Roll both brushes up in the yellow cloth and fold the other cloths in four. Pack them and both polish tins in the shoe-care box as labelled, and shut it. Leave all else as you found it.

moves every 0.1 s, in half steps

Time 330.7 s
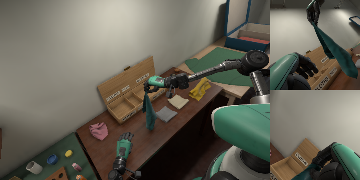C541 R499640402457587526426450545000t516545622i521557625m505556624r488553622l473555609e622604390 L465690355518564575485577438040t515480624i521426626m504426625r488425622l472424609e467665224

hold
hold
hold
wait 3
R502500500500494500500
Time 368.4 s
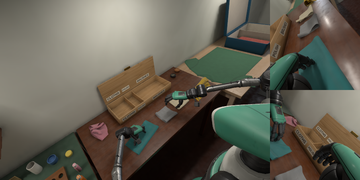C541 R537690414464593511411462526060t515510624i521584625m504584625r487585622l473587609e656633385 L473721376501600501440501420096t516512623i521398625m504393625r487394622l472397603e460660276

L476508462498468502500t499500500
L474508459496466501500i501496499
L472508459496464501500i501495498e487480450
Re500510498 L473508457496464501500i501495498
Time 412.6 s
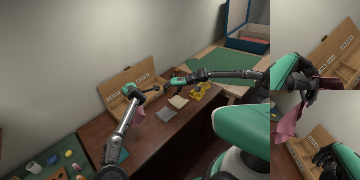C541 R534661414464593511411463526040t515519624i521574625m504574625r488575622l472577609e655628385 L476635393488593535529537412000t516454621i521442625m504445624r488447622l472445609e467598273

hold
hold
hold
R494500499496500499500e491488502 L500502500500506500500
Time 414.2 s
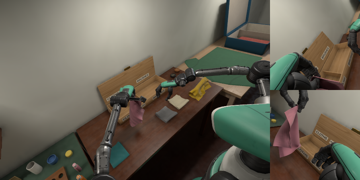C541 R520664409468593480414481548040t515519624i521574625m504574625r488575622l472577609e641621391 L475641395506593538486538409000t516454621i521442625m504445624r488447622l472445609e459613272

R471506493475510501500 L495512503500530500500e492538517
R471508493477510501500 L497512503500530500500e496532519
R471508491477512503500 L497512503500528500500
R473510492477512503500 L497512503500526500500
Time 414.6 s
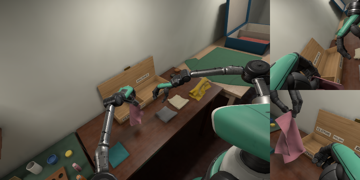C541 R514666407466588467419490557040t515519624i521574625m504574625r488575622l472577609e635621393 L474644396513593535468538413000t516454621i521442625m504445624r488447622l472445609e458620276

R471508491474512504500 L495510503500526500500
R471508493476512505500e474498506 L497510503500524500500
R473508492476512505500e478498505 L497510503500522500500
R473508492476514505500e476498505 L497508503500520500500
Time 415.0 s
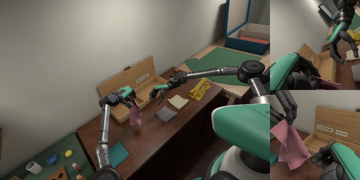C541 R508667405460580456424498565040t515519624i521574625m504574625r488575622l472577609e630621395 L473646397519593533454537419000t516453621i521442625m504445624r488447622l472445609e459625281

R475508492476514505500 L497508503500520500500
R475508492478514505500 L498508502500518500500
R475506492480514506500 L498504502500514498500
R476508490480512506500 L500502500500508500500
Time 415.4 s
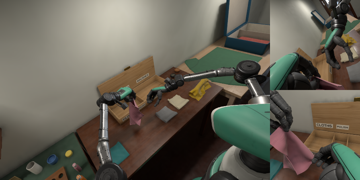C541 R502669403453571448431506572040t515519624i521574625m504574625r488575622l472577609e626621396 L473647397523593530446538425000t515453621i521442625m504445624r488447622l472445609e460628286

R477508491480512506500
R479508493482512506500
R481506494484512507500
R481508492484512507500
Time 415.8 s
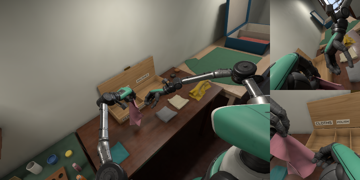C541 R498670402445562444436513576040t515519624i521574625m504574625r488575622l472577609e623622396 L473647397522593530445538425000t515453621i521442625m504445624r488447622l472445609e460628287

R483506492485510505500
R485504494488510506500
R489504495490508506500
R493502496493506503500
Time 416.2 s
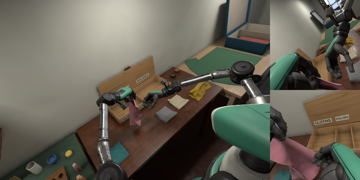C541 R495671400439555443441517579040t515519624i521574625m504574625r488575622l472577609e621622396 L473647397522593530445538425000t515453621i521442625m504445624r488447622l472445609e460628287

hold
R500498500500500500500
hold
hold
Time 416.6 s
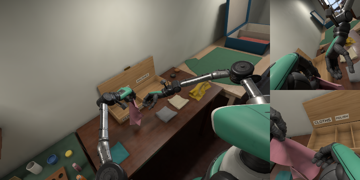C541 R495671400439555443441517579040t515519624i521574625m504574625r488575622l472577609e620621396 L473647397522593530445537425000t515453621i521442625m504445624r488447622l472445609e460628287

hold
hold
hold
hold
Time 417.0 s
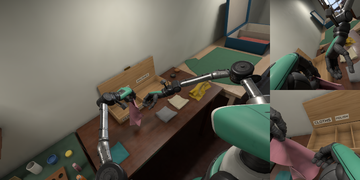C541 R495671400439555443441517579040t515519624i521574625m504574625r488575622l472577609e620621396 L473647397522593530445538425000t515453621i521442625m504445624r488447622l472445609e460628287

R495506493502508500500t500501500m500499500r500498500
R491510486502512502500t500504500i500499500r500496500l500496500e478450489
R490512479502512502500t501511498i500495499m500497499e479462491
R491514477500512502500t500501500i500499500m499500500e486494499
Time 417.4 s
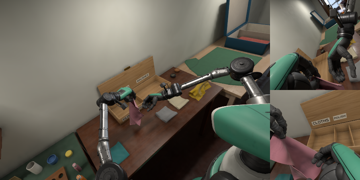C541 R493673398435555448447516583031t515526624i521571625m504572625r488572622l472574609e617615395 L473647397522593530445538425000t515453621i521442625m504445624r488447622l472445609e461628287

R490514479500512502500t500507499i500496500m500497500e502530509
R490514481502512502500t500498501i500499501r500498500l500498500e507558514 Le500504500
R487512485502514502500t500503500i500499500m500499500
R484510482501512504500t500498500m500499500l500499500
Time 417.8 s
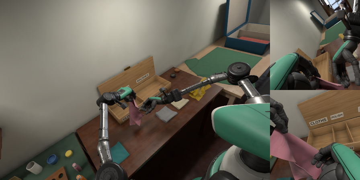C541 R490676394430555455455515588029t515526624i521570625m504571625r488570622l472572609e617623397 L473647397522593530445538425000t515453621i521442625m504445624r488447622l472445609e460629287

R484516480t500499500i500499500m500498500l500499500
R483514484t500499500i501500500m501500500
R484512488t500505500i500498500m500499500
R484512488t500499500i501500500
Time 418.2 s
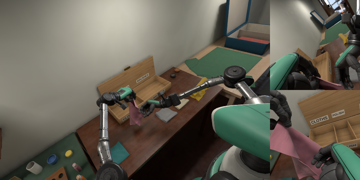C541 R487679391428554456456514589027t515528624i521569625m504570625r488570622l472571609e614629398 L473647397522593530445537425000t515453621i521442625m504445624r488447622l472445609e461629287

R488510489t500503500i500498500m500498500
R488508489t500497500i500499500m500499500r500499500
R492506492
R493506494
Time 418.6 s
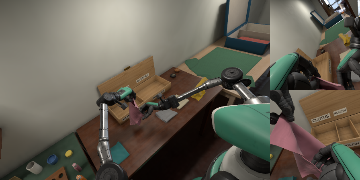C541 R485681389428554455455514588027t515526624i521568625m504568625r488569622l472571609e612631398 L473647397522593530445537425000t515453621i521442625m504445624r488447622l472445609e461629287

hold
hold
hold
hold
hold
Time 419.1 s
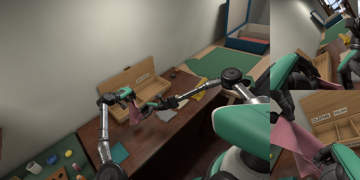C541 R484681389428554456456514588028t515525624i521568625m504568625r488569622l472571609e611631398 L473647397522593530445537425000t515453621i521442625m504445624r488447622l472445609e461629287

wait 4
Rt500502500i500498500m500498500r500498500l500498500
Rt500503500i500499500m500499500
Rt501509498i500496499m500498499r500499500
Rt500501500i500499500m500499500
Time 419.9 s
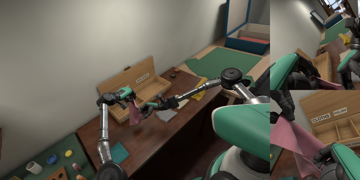C541 R484681389428554456456514588023t515528624i521566625m504567625r488567622l472570609e611631398 L473647397522593530445537425000t515453621i521442625m504445624r488447622l472445609e461629287

Rt500505499i500497500m500498500r500497500l500497500
Rt499497501i500501501m500499501
Rt500501500i500499500
Rt501508498i500495499m500498499
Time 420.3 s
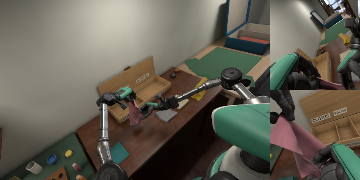C541 R484681389428554456456514588020t515530624i521565625m504566625r488564622l472567609e611631398 L473647397522593530445537425000t515453621i521442625m504445624r488447622l472445609e461629287

Rt500500501i500499500m500499500
Rt500506499i500496499m500497499
Rt499496502i500500501m500499501r500498500l501497500
Rt500499500m499500500r500497500l501496500
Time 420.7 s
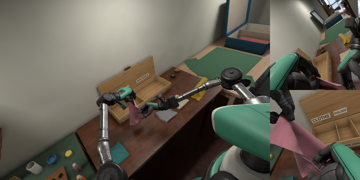C541 R484681389428554456456514588013t515534623i521561625m504563625r488564622l472566609e611631398 L473647397522593530445537425000t515453621i521442625m504445624r488447622l472445609e461629287

Rt500506498i500497499m500499499
Rt500501500i500499500m500499500
Rt500507499i500496499m500498500
Rt501511496i499494498m500496499
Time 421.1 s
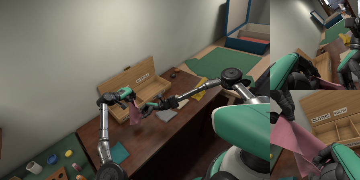C541 R484681389428554456456514588010t515536623i521560625m504562625r488561622l473563609e611631398 L473647397522593530445537425000t515453621i521442625m504445624r488447622l472445609e461629287

Rt500498501i500499500m500499500r500498500l500497500
Rm500499501r500496500
Rt500499501i500500501m500500501r500496500l500496500
Rt501512496i500494498m500497499r500496500l500497500
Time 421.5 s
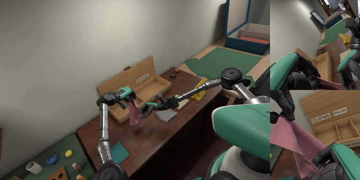C541 R484681389428554456456514588008t515536624i521558625m504561625r488558622l473560609e611631398 L473647397522593530445537425000t515453621i521442625m504445624r488447622l472445609e461629287

Rt502520493i499490497m500495498l500497500
Rt500496501i500502500m500499500r500499500l500499500
Rt500501500i500498500m500499500r500498500l500498500
Rt501508497i500493498m500498500
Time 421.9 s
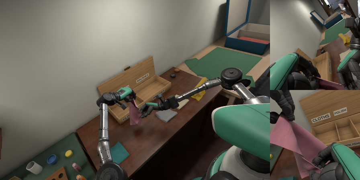C541 R484681389428554456456514588000t515542622i521557625m504558624r488556622l473557609e611631398 L473647397522593530445537425000t515453621i521442625m504445624r488447622l472445609e461629287

Rt501513495i500492497m500497499
Rt502514495i499491497m500496499r500498500l500499500
Rt502513495l500498500
Rt502513495
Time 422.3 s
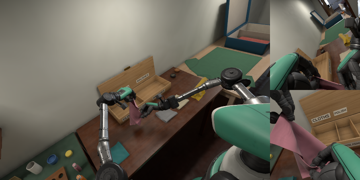C541 R484681389428554456456514588000t515544622i521556625m504555624r488553622l472555609e611631398 L473647397522593530445537425000t515453621i521442625m504445624r488447622l472445609e461629287

Ri500490496m501497499r500498500
Rt502514494i500489496l500499500
hold
Rm500497499
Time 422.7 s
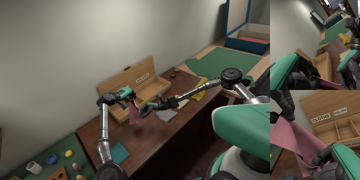C541 R484681389428554455456514588000t516545622i522555625m505554624r488551622l472554609e611631398 L473647397522593530445537425000t515453621i521442625m504445624r488447622l472445609e461629287

Rl500499500
hold
hold
hold
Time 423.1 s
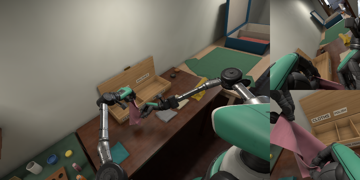C541 R484681389428554455456514588000t516545622i522555625m504554624r488551622l472553609e611631398 L473647397522593530445537425000t515453621i521442625m504445624r488447622l472445609e461629287

hold
hold
hold
hold
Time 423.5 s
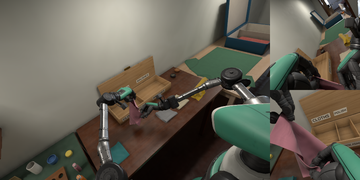C541 R484681389428554455456514588000t516545622i522555625m504554624r488551622l472553609e611631398 L473647397522593530445537425000t515453621i521442625m504445624r488447622l472445609e461629287

hold
hold
hold
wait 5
R503492503505494497500 L497504497
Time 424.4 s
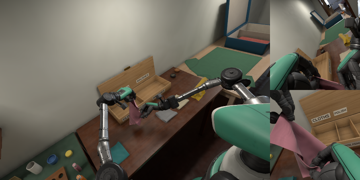C541 R484681389429554455455514588000t516545622i522555625m504554624r488551622l472553609e611631398 L473647397522593530445537425000t515453621i521442625m504445624r488447622l472445609e461629287

R507486506510488494500 L493510494500498500500
R510478509514484491500 L490516490500496500500
R512478509517480489500e495428487 L491518488498494502500e492500480
R514472511521478490500e492418480 L487520487498494502500e493498478
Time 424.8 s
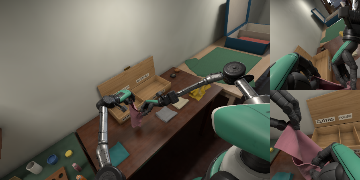C541 R486678391436561453447509584000t516545622i522555625m504554624r488551622l472553609e611621397 L471650396521593530447537424000t515453621i521442625m504445624r488447622l472445609e459630284

R515470514523478491500e495418476 L487520487500494502500
R517470514523476491500e494426474 L487524485500494500500
R517468514525476491500e501448480 L489524485498494500500
R515466514525476491500e514482493 L489524487498492502500
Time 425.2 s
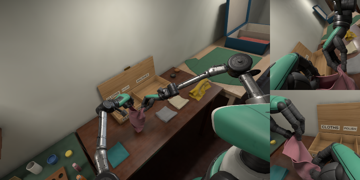C541 R490671394449574455432498574000t515545622i522555625m504554624r488551622l472553609e610607392 L468656392519593530450536421000t516453621i521442625m504445624r488447622l472445609e458630280

R516468512525476491500e523512505 L490522490498492502500
R516468510524476493500 L495518493498494502500
R516472510526478496500 L497518493498494502500t502490496
R513472507523480497500 L501516496
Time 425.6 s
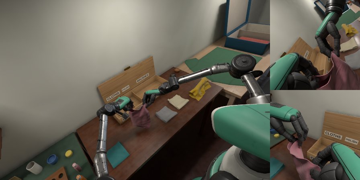C541 R494666397459583461421490561000t515546622i522555625m504554624r488551622l472553609e615610393 L467660391517594530454534418000t516453621i521442625m504445624r488447622l472445609e457631277

R509472506521482499500 L501516496498496502500i499510497
R505474503521482499500 L504516499498496502500t501495499i499508498m500501500r500499500l500499500
R505478503519484498500 L502514498498494502500t500506502i500502500m500497501r500495500l500495500
R503478503516486500500 L504512499498494502500t500513503i500497500m500493501r500493499l499492500
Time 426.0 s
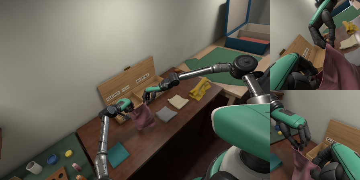C541 R495661398464588468415484551000t515546622i522555625m504554624r488551622l472553609e617611394 L467663391515595529456533416000t515454622i521442625m504445624r488446622l472444609e456632276

R502478502516486500500 L504510499498496502500i500498500m500495501r500494500l500494500
R502478502516486502500 L505508497498496502500t500514502i500493500m500493501r500492500l500493500
R503478503516488502500 L503506497500494500500t500505501i500497500m500498501r500497500l501497500
R505478503516488502500 L500498492500492500500t500507500i500494500m500495500r500494500l500494500
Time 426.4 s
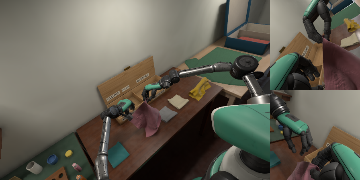C541 R496657399466591475411478540000t515546622i522555625m504554624r488551622l472553609e618612394 L468665390514595528459531414017t515469624i521438625m504437625r488437622l472435609e456631275

R504476501516486502500 L497494487500492500500t500502500i500498500m500498500r500498500l500498500
R504476501516486502500 L494488482500492500500t500505500i500495500m500495500r500494500l500494500
R504476501516486504500 L487484476500490500500t500502500i500498500m500498500r500498500l500498500
R505476503516486504500 L484482472500490500500t500505500i500495500m500495500r500495500l500495500
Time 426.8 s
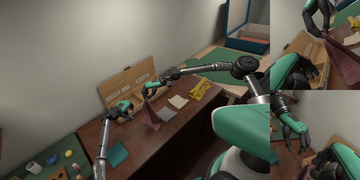C541 R496652400467593483408472527000t515546622i522555625m504554624r488551622l472553609e619612394 L466662386512595529465531412025t515473624i521433625m504433625r488432622l472430609e455630270

R505476503515486506500 L483482467500490500500t500502500i500498500m500498500r500498500l500498500
R505474503515486506500e508500500 L485486468500490502500t500503500i500497500m500497500r500497500l500497500e496484462
R505474503515486506500 L487490468500490500500t500502500e498484465
R505474503515486506500 L489496469500490500500
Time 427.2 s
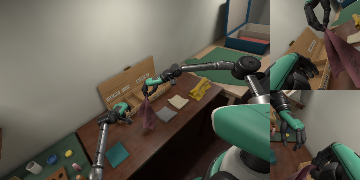C541 R498647401465593489407466514000t514546622i522555625m504554624r488551622l472553609e621613394 L463660380510595530472532409032t515477624i521430625m504430625r488429622l472427609e454627262

R506478501513486505500 L491502469500490500500
R504476501513486507500 L493506468502490500500
R505478503513488507500 L493510466504490499500
R505480503511490507500 L494512464505490497500
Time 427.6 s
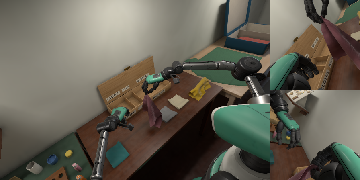C541 R498643401462592494408462504000t514546622i522555625m504554624r488551622l472553609e622615395 L462661374508594532477533408032t515477624i521430625m504430625r488429622l472427609e454627254

R504482501509490506500 L494514464505490497500
R504484501509492506500 L496516464506490499500
R504486501507492504500 L495518466506490499500
R502490500 L497516469506490499500
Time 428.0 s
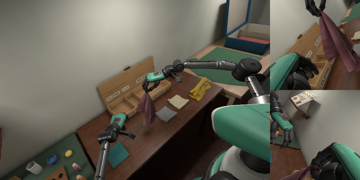C541 R499639402458591497409458495000t514546622i522555625m504554624r488551622l472553609e623616395 L460665366506593537485538409032t515477624i521430625m504430625r488429622l472427609e455630244

R502496500502498500500 L496514470504492499500
L498512475504494499500
L499510479504496499500
L501506488
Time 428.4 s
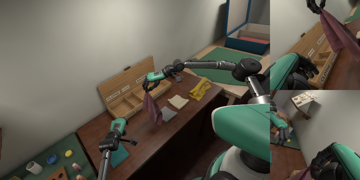C541 R499639402458591498409458494000t514546622i522555625m504554624r488551622l472553609e623617395 L460667362505591540489541409032t515477624i521430625m504430625r488429622l472427609e456632237

L501502496500498500500
hold
hold
hold
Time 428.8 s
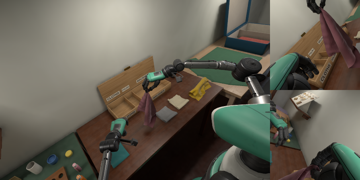C541 R499639402458591497409458494000t514546622i522555625m504554624r488551622l472553609e623617395 L460667361505591540490541409032t515477624i521430625m504430625r488429622l472427609e456632237

hold
hold
hold
hold
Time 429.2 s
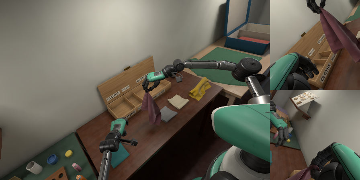C541 R499639402458591497409458494000t514546622i522555625m504554624r488551622l472553609e623617395 L460667361505591540490541409032t515477624i521430625m504430625r488429622l472427609e456632237

hold
hold
hold
hold
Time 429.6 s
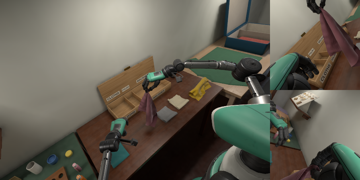C541 R499639402458591497409458494000t514546622i522555625m504554624r488551622l472553609e623617395 L460667361505591540490541409032t515477624i521430625m504430625r488429622l472427609e456632237

hold
hold
hold
hold
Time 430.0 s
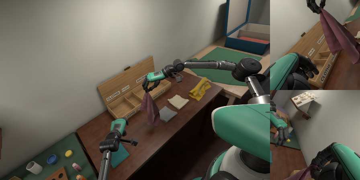C541 R499639402458591497409458494000t514546622i522555625m504554624r488551622l472553609e623617395 L460667361505591540490541409032t515477624i521430625m504430625r488429622l472427609e456632237

hold
hold
hold
hold
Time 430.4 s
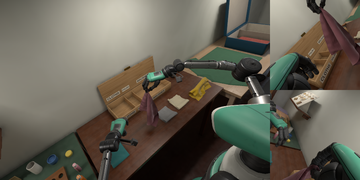C541 R499639402458591497409458494000t514546622i522555625m504554624r488551622l472553609e623617395 L460667361505591540490541409032t515477624i521430625m504430625r488429622l472427609e456632237

hold
hold
hold
hold
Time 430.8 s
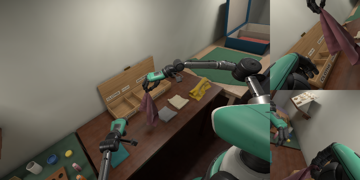C541 R499639402458591497409458494000t514546622i522555625m504554624r488551622l472553609e623617395 L460667361505591540490541409032t515477624i521430625m504430625r488429622l472427609e456632237

hold
hold
hold
hold
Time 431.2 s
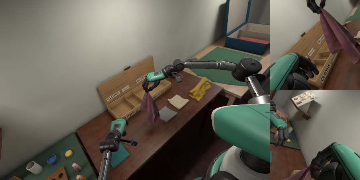C541 R499639402458591497409458494000t514546622i522555625m504554624r488551622l472553609e623617395 L460667361505591540490541409032t515477624i521430625m504430625r488429622l472427609e456632237

hold
hold
hold
hold
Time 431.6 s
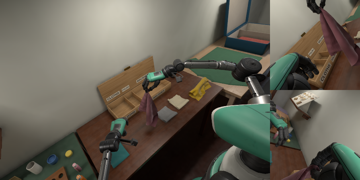C541 R499639402458591497409458494000t514546622i522555625m504554624r488551622l472553609e623617395 L460667361505591540490541409032t515477624i521430625m504430625r488429622l472427609e456632237

hold
hold
hold
hold
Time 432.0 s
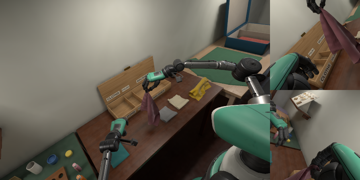C541 R499639402458591497409458494000t514546622i522555625m504554624r488551622l472553609e623617395 L460667361505591540490541409032t515477624i521430625m504430625r488429622l472427609e456632237

hold
hold
hold
hold
